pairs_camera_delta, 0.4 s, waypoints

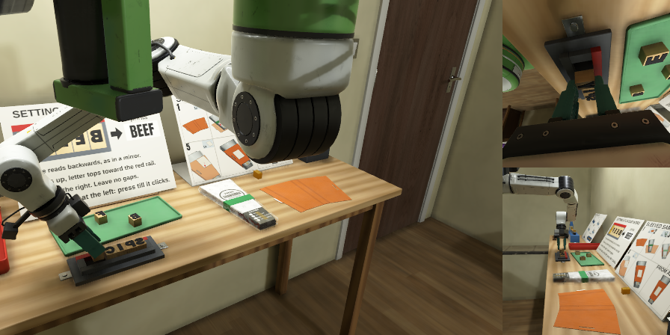R -333 165 793, 36 71 61, -57 -35 74, 29. Base. Camera 539, 6 -92 -39

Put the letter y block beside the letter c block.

position x=+3 y=+8 z=+6 grip=-9 | base forward=+0 left=+0 turn_left=+0.0
